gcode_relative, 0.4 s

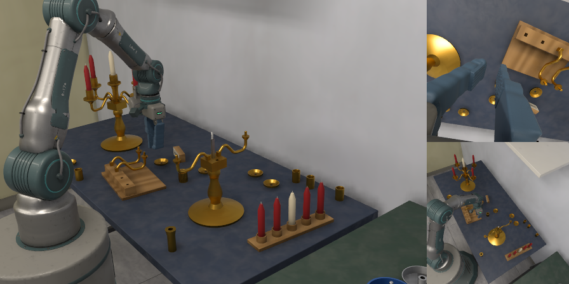R 480 185 191, -3 -1 -100, 12 99 -1, 21. Base. Camera -338 -1149 841, 58 72 -39, 77 -64 -5

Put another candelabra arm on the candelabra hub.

G91 G1 X-8.6 Y101.0 Z-29.8 A0.0 B0.9 C-2.5 S26.3
